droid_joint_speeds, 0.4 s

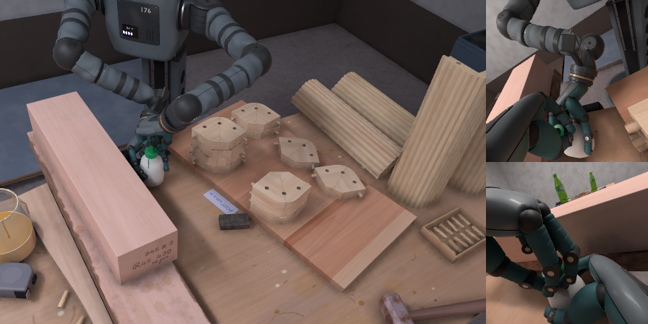R joints 81 -13 -122 91 -163 89 12, 461 163 40, 59 62 -51, 73 -68 1, 46, tips 28 13 124, 25 71 125, 7 77 124, -10 44 56, -22 41 51. L joints 93 47 -96 76 130 -84 -87, 435 172 101, -2 0 -100, 39 92 -1, 1, tips 12 -40 122, 21 -48 121, 12 -65 126, -10 -43 56, -22 -42 51. Torso joints 644. Camera 1313 502 921, -74 -9 -67, -21 97 10

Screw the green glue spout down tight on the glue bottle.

[0.00, 0.00, 0.00, 0.00, 0.00, 0.00, 0.00, 0.68, 0.000, 0.000, 0.000, 0.000, 0.000, 0.000, 0.000, 0.000, 0.000, 0.000, 0.000, 0.000, 0.000, 0.000, 0.000, 0.01, -0.03, 0.02, -0.04, 0.03, -0.05, 0.02, 0.94, 0.009, 0.035, 0.013, 0.003, -0.018, 0.004, 0.015, -0.047, 0.014, 0.000, 0.000, 0.000, 0.000, 0.000, 0.000, 0.000]
